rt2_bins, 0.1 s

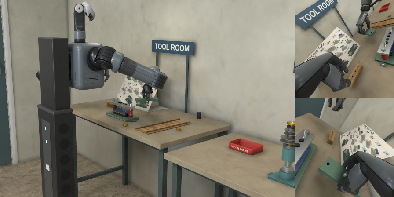R 561 27 924, 1 2 -100, 43 90 2, 43, tips 16 15 124, 26 74 125, 6 75 125, -13 41 58. L 439 387 1015, 0 0 -100, -89 46 0, 18, tips 17 -29 124, 25 -64 125, 6 -64 125, -13 -40 67. Base. Camera -890 -1736 1393, 62 75 -20, 77 -64 1

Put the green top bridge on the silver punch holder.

0 113 134 135 128 130 101 178 128 128 128 128 128 128 128 128 128 128 129 127 128 128 128 128 128 128 208 128 128 128 128 128 128 128 128 128 128 128 128 128 128 128
